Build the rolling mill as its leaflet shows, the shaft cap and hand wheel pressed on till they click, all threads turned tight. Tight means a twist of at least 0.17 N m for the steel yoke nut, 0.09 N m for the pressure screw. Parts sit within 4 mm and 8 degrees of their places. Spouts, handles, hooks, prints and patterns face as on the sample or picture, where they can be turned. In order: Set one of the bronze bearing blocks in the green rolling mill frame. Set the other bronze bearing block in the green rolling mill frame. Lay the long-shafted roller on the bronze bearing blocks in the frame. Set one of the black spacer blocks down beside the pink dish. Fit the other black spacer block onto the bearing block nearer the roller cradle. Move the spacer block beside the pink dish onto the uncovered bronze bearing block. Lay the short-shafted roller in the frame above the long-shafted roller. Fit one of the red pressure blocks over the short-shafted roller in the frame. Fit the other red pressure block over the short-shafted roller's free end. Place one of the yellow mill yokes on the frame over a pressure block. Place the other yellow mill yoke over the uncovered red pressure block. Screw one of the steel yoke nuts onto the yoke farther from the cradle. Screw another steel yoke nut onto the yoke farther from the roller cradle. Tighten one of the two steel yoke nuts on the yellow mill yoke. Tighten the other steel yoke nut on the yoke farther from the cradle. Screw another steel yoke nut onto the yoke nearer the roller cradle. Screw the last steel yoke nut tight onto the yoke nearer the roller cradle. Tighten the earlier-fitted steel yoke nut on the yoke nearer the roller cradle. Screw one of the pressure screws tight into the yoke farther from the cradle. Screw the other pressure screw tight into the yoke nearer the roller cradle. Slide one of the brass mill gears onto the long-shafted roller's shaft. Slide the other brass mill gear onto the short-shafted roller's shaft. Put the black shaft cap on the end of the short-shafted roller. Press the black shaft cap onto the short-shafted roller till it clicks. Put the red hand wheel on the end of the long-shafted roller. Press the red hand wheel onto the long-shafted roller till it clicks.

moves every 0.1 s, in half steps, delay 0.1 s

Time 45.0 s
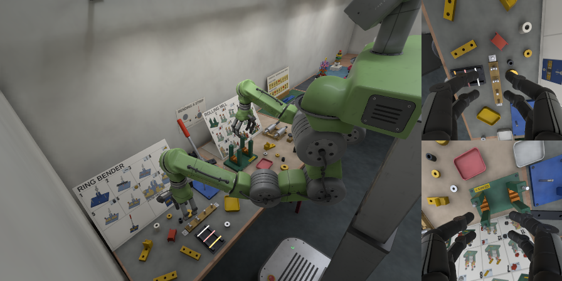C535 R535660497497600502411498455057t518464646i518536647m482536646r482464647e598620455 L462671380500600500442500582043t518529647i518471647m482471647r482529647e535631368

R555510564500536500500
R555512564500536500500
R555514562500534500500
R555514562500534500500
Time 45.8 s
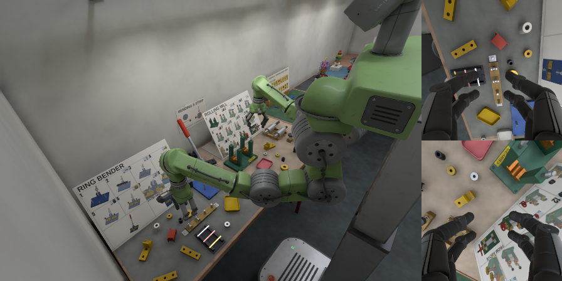C535 R558667524498600500400498506057t518464646i518536647m482536646r482464647e606622465 L462671380500600500442500582043t518529647i518471647m482471647r482529647e535631368

R555522562501534499500
R555522562501534499500
R555522562500534500500
R555524562500534500500
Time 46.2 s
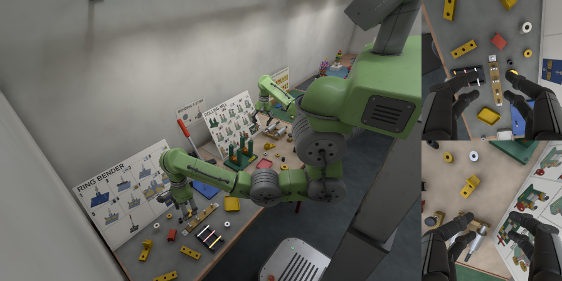C535 R569672538499600500405499531057t518464646i518536647m482536646r482464647e609622472 L463671380500600500442500582043t518529647i518471647m482471647r482529647e535631368

R553526563501534499500
R553528560501534499500
R553530560501534499500
R550534558500534500500
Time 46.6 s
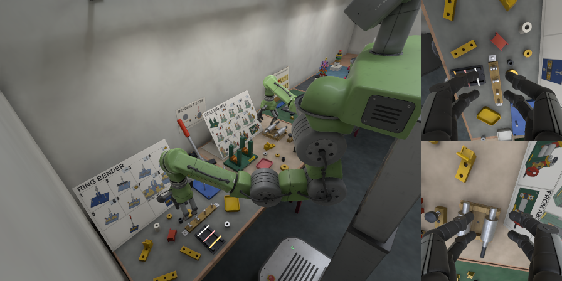C535 R580678551500600499416500554057t518464646i518536647m482536646r482464647e611622480 L463671380500600500442500582043t518529647i518471647m482471647r482529647e535631368

R546536553501530501500
R534534537503522500500
R521528522501514499500
R509516508
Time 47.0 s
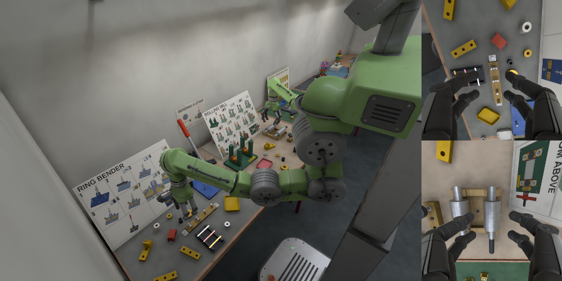C535 R589686561500600499428501569057t518464646i518536647m482536646r482464647e614622488 L463671381500600500442500582043t518529647i518471647m482471647r482529647e535631368

hold
hold
hold
hold
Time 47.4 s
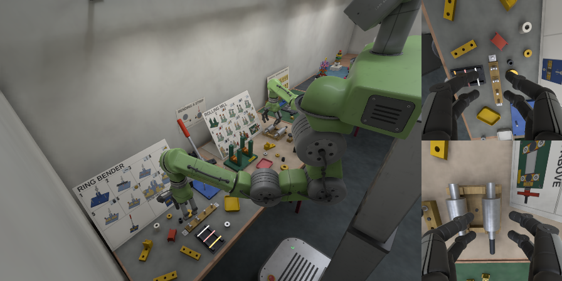C535 R589687562500600499429501570057t518464646i518536647m482536646r482464647e614622489 L463671380500600500442500582043t518529647i518471647m482471647r482529647e535631368

hold
hold
R500498497
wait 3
R500516497501500501500
R501534496
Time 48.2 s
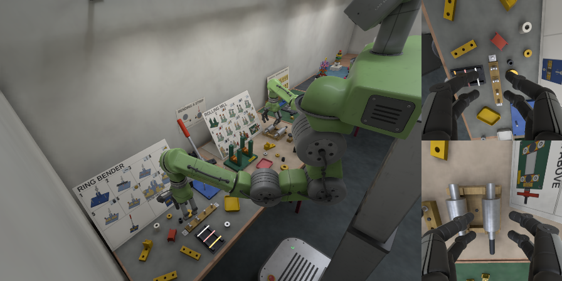C535 R589687562500600500429500570057t518464646i518536647m482536646r482464647e614622489 L463671380500600500442500582043t518529647i518471647m482471647r482529647e535631368

R501546496
R503548497
R501544499
R501534499
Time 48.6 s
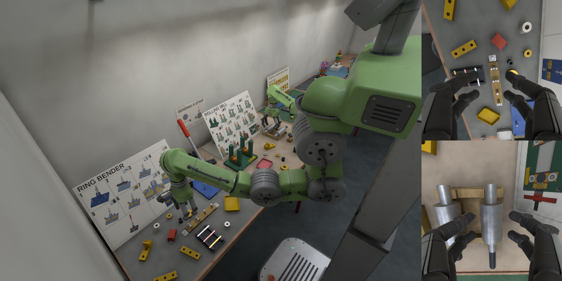C535 R589697562500600500429500570057t518464646i518536647m482536646r482464647e614626489 L463671381500600500442500582043t518529647i518471647m482471647r482529647e535631368

R501516499
hold
hold
Rt500502501i500497500m500498501r500503500
R501500499t500508501i500491500m500492501r500509500
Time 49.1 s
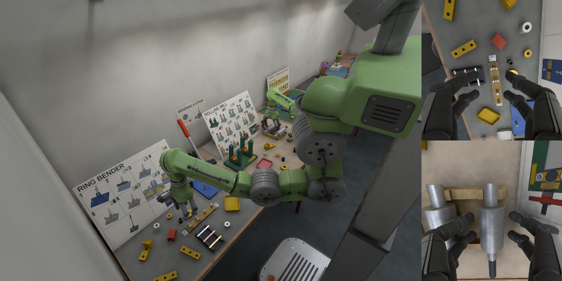C535 R589700562500600500429500570056t518464646i518536647m482536646r482464647e614627489 L463671380500600500442500582043t518529647i518471647m482471647r482529647e535631368

Rt500512500i500488499m500488500r500512499
Rt500512500i500487500m500488500r500513500
Rt500512500i500488500m500487500r500512500
Rt500507498i500490497m500490497r500511497
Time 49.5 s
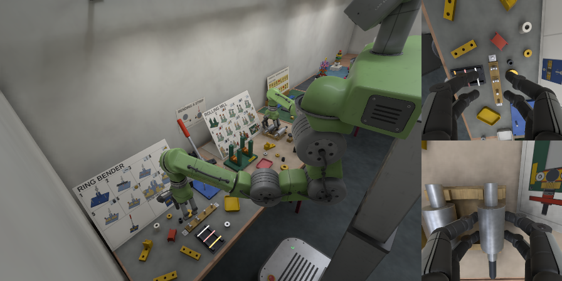C535 R589701562500600500429500570035t518475647i518525647m482525647r482475647e614627489 L463671381500600500442500582043t518529647i518471647m482471647r482529647e535631368

Rt500517492i500475489m500475489r500526488
Rt500527486i500461479m500462479r500538479
R500490497t500527487i500461479m500462479r500538479
R500472497i500462480m500463481
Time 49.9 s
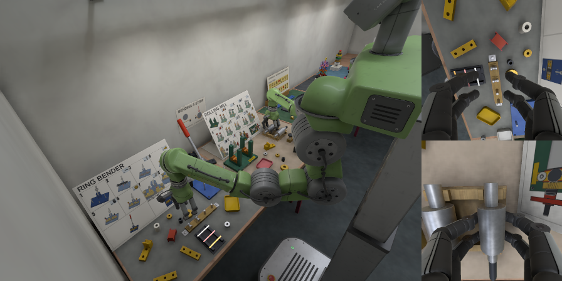C535 R589702562500600500429500570029t518478646i518523646m482523646r482478646e614628489 L463671381500600500442500582043t518529647i518471647m482471647r482529647e535631368

R497452497
R487432485e495490487
R475422463
R457422444
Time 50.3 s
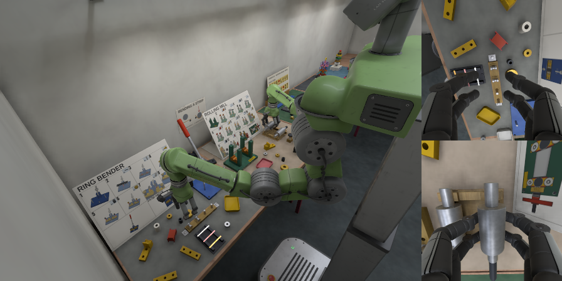C535 R587693560500600500429500570029t518478645i518523646m482523646r482478646e614627487 L463671381500600500442500582043t518529647i518471647m482471647r482529647e536631368

R445428430
R439436422
R436438422
R436442422
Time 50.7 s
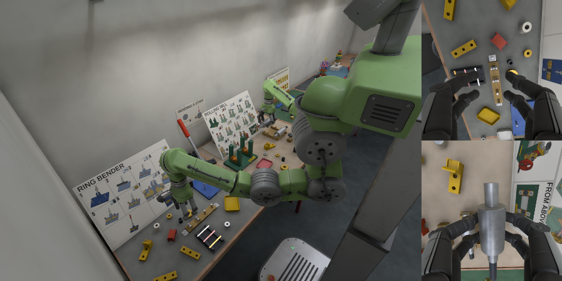C535 R576679545500600501429499570029t518478645i518523646m482523646r482478646e612625477 L463671381500600500442500582043t518529647i518471647m482471647r482529647e536631368

R436444419
R438448417
R436450416
R435450418
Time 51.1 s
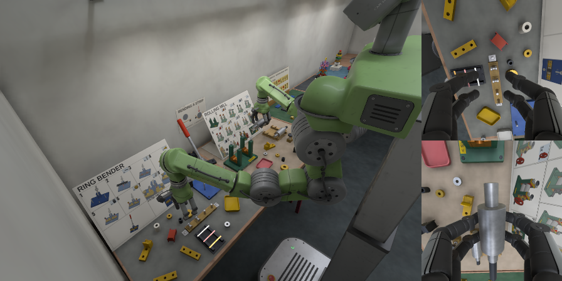C535 R562670529500600501429499570029t518478645i518523646m482523646r482478646e609620468 L463671381500600500442500582043t518529647i518471647m482471647r482529647e535631368

R433452416e478482471
R435456415e474492473
R433460413e474494473
R432464415e469488474
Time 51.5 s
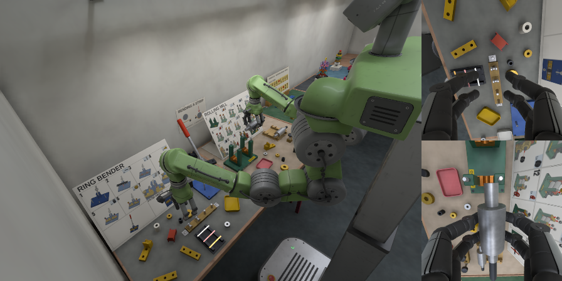C535 R548662511500600501429499570029t518478645i518523646m482523646r482478646e604617461 L462671380500600500442500582043t518529647i518471647m482471647r482529647e535631368

R433472413
R436486416
R443504426
R463520452
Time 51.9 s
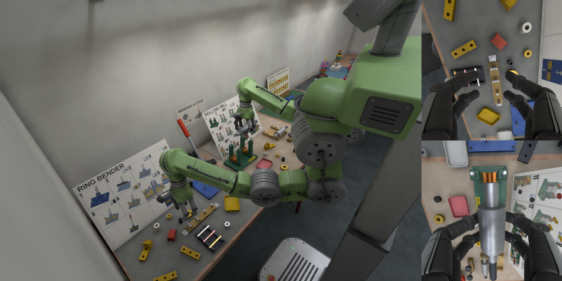C535 R534659494500600500429500570029t518478645i518523646m482523646r482478646e599615455 L462671380500600500442500582043t518529647i518471647m482471647r482529647e535631368

R484524477
R498514493
hold
hold
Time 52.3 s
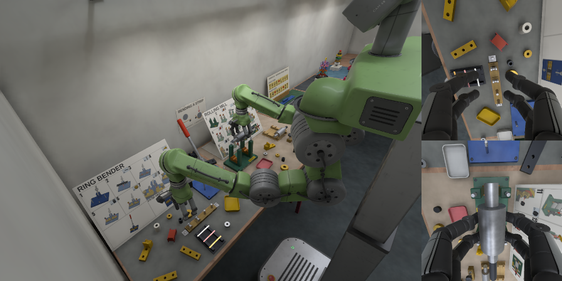C535 R530664489500600500429500570029t518478645i518523646m482523646r482478646e597617453 L462671380500600500442500582043t518529647i518471647m482471647r482529647e535631368

hold
hold
hold
hold
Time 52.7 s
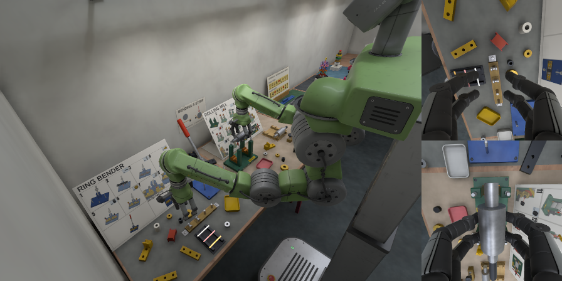C535 R530664489500600500429500570029t518478645i518523646m482523646r482478646e597617453 L462671380500600500442500582043t518529647i518471647m482471647r482529647e535631368

hold
R506492500
hold
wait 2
R504512498
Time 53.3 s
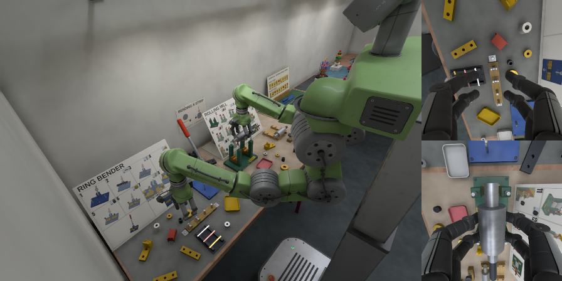C535 R530664489500600500429500570029t518478645i518523646m482523646r482478646e597617453 L462671380500600500442500582043t518529647i518471647m482471647r482529647e535631368

R506536500
R507564501
R506578500t500524489i500462479m500462480r500536481
R504580498
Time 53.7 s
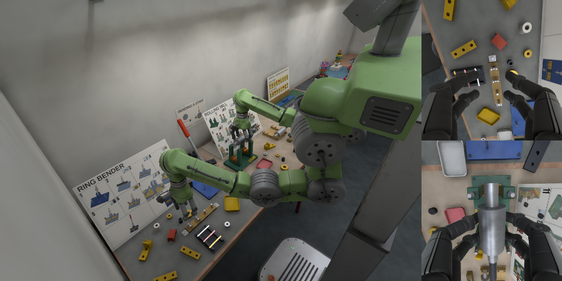C535 R530672489500600500429500570029t518478645i518523646m482523646r482478646e598622452 L462671380500600500442500582043t518529647i518471647m482471647r482529647e535631368

R503568500
R503548500
R504528498
R504508498
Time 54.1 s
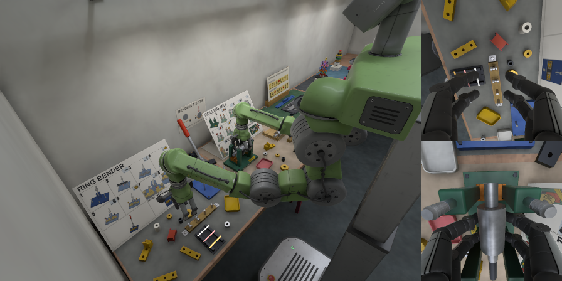C535 R531688490500600500429500570029t518478645i518523646m482523646r482478646e598629452 L462671380500600500442500582043t518529647i518471647m482471647r482529647e535631368

hold
hold
hold
R501506499
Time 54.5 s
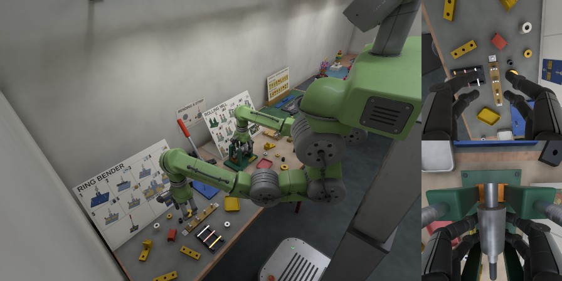C535 R531690489500600500429500570029t518478645i518523646m482523646r482478646e599630452 L462671380500600500442500582043t518529647i518471647m482471647r482529647e535631368

R501516499
R503512500
hold
Re501508501
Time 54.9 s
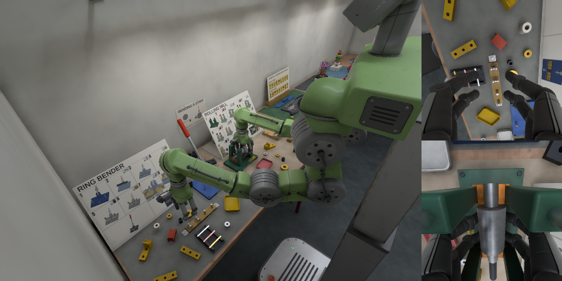C535 R531694490500600500429500570029t518478645i518523646m482523646r482478646e599632452 L462671380500600500442500582043t518529647i518471647m482471647r482529647e535631368

hold
hold
R501496499t500519493i500470487m500471487r500529488 Lt500502500i500498500m500498500r500502500
Rt500507498i500489497m500489497r500511497 Lt500504500i500495500m500495500r500505500
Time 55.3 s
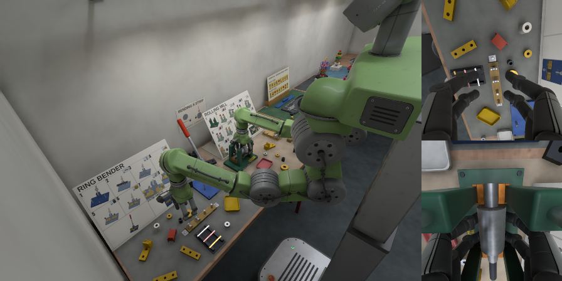C535 R531694490500600500429500570029t518478645i518523646m482523646r482478646e599632452 L462671380500600500442500582043t518529647i518471647m482471647r482529647e535631368

R504496498t500499500i500501500m500501500r500499500 Lr500504500
Rt500499500m500501500r500499500
Rt500499500i500501500m500501500r500499500 Li500499500m500499500
Rt500498500i500501500m500501500r500499500
R503498500t500495500i500505500m500505500r500494500
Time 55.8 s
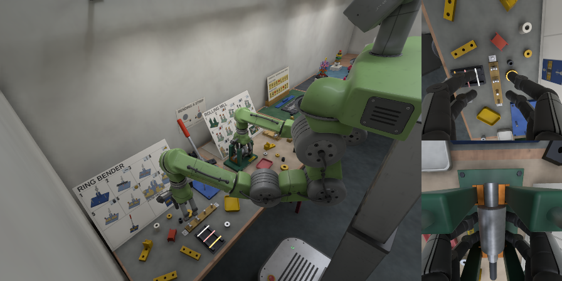C535 R531693489500600500429500570035t518475646i518526646m482526646r482475646e599632452 L462671380500600500442500582051t518533647i518466647m482466647r482533647e535631368

Rt500490500i500509500m500509500r500489500
Rt500492500r500491500
Ri500504500m500505500r500495500
R503496500m500501500 L503496503
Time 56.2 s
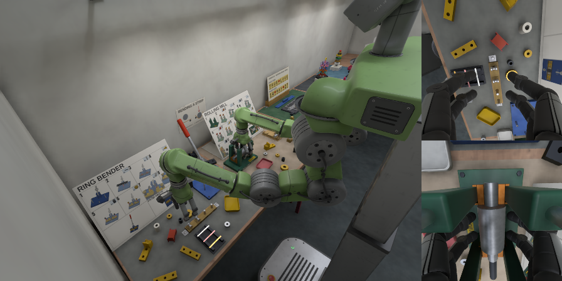C535 R531693490500600500429500570052t518466646i518534646m482534646r482466646e599632452 L462671380500600500442500582051t518533647i518466647m482466647r482533647e535631368

R503478500 L506494520501496501500
R503456500 L510492539503492506500
R503428500e497484503 L517488564505486507500e515502514
R504406498e494464503 L522484586507482510500e515504519
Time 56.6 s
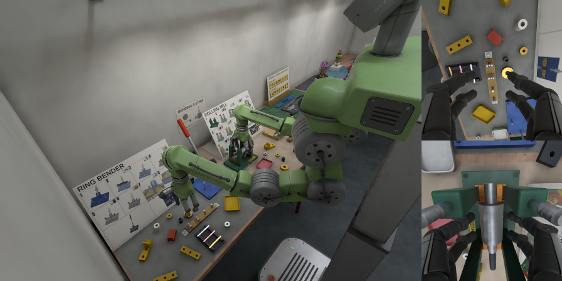C535 R531687489500600500429500570052t518466646i518534646m482534646r482466646e599630452 L463671386498600501439498579051t518533647i518466647m482466647r482533647e536632369

R509392503500498500500 L523482598510480510500
R516396506500494500500 L524482601510480510500
R536420520499482499500 L524484601510480510500
R554442533499472499500 L522482602510480510500
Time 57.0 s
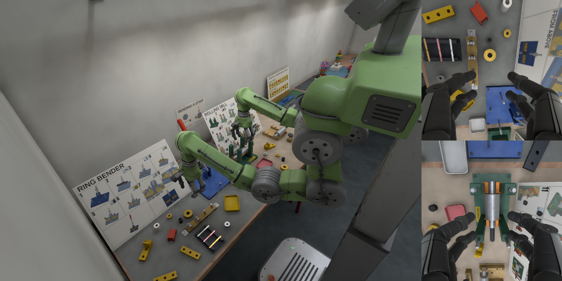C535 R533666490499600501426499568052t518466646i518534646m482534646r482466646e598621452 L468667407490599506429489569051t518533647i518466647m482466647r482533647e539634373

R567466543499468499500e527502512 L522482602512480508500e496506519
R571482544500464500500 L525482602513480509500
R574496544501464499500 L525482602513480509500
R572500543501464499500 L522480602513480509500
